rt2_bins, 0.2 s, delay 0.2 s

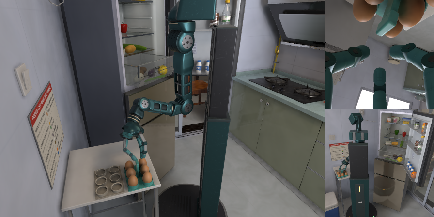R 235 308 949, -35 54 -76, -87 -49 5, 32, tips 0 -25 152, 21 12 152, -21 12 152. Base. Camera 16 1031 1529, 14 -90 -42, -99 -14 -2

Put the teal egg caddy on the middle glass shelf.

0 132 124 129 138 129 122 198 128 128 128 128 128 128 128 128 128 128 128 128
